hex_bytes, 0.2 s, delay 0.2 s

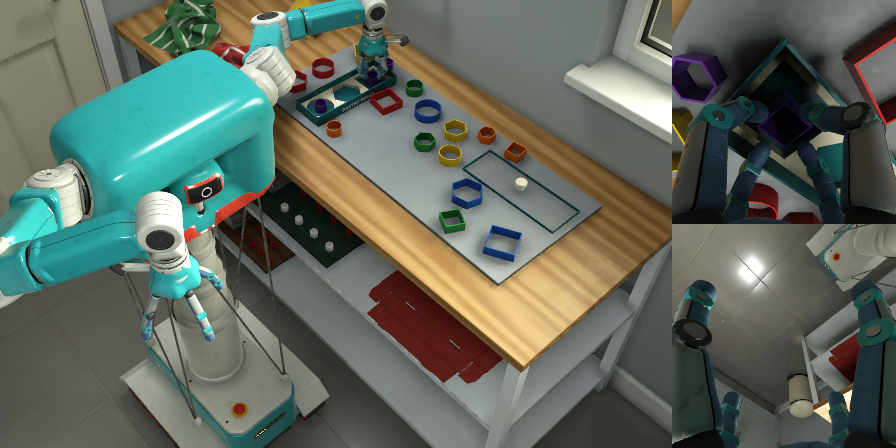R -270 1071 772, 0 100 0, 74 0 67, 126, tips 0 -73 123, 72 0 123, 0 72 123, -72 0 123. L 84 1404 1840, 1 100 0, 64 -1 -77, 40, tips 0 27 123, 26 0 123, 0 -26 123, -26 0 123. Base. Camera 1459, -1 75 67, 100 2 0

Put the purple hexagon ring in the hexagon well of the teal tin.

8008008008008008000008008008008008008008008008008008008007F58037EA800800800AD2800800800800800800800800800800800800800800800
